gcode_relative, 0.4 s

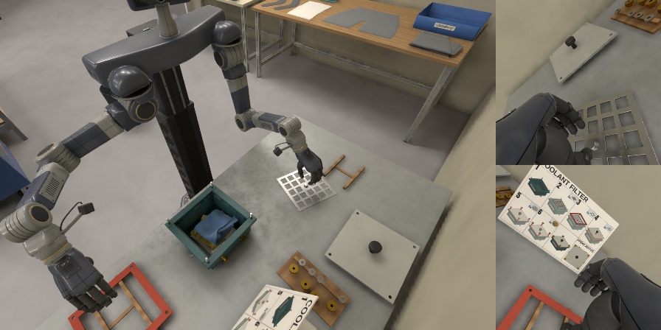R 430 -599 240, 9 0 -100, 100 1 9, 55, tips 15 12 124, 21 82 125, 4 82 125, -13 82 121, -28 84 109. L 555 139 59, 3 0 -100, -100 3 -3, 28, tips 15 -25 124, 21 -69 126, 4 -68 125, -12 -69 122, -27 -70 109. Base. Camera 850 -464 916, -47 44 -76, 73 68 -5

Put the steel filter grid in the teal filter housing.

T1 G91 G1 X0.0 Y0.0 Z0.0 A0.0 B0.0 C0.0 S54.9
T2 G91 G1 X2.8 Y4.3 Z-18.4 A0.1 B1.7 C1.4 S28.2
